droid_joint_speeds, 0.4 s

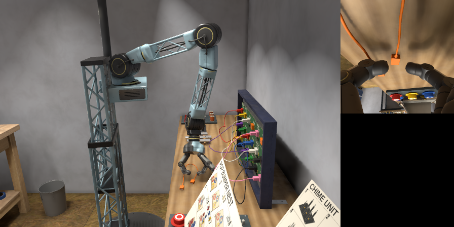R joints 28 69 2 127 53 -35 -55, 389 -287 36, -10 -42 -90, 93 -35 6, 30, tips 0 -28 158, 30 125 157, 0 25 160, -30 125 157. Torso joints 809. Base. Camera 186 -1568 753, 7 96 -28, 100 -9 -5

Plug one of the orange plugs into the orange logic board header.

[0.07, 0.10, -0.02, -0.08, -0.10, 0.01, 0.04, 0.80, 0.000, 0.000, 0.000, 0.000, 0.000, 0.000, 0.000, 0.000, 0.000, 0.000, 0.000, 0.000, 0.000, 0.000, 0.000, 0.000]
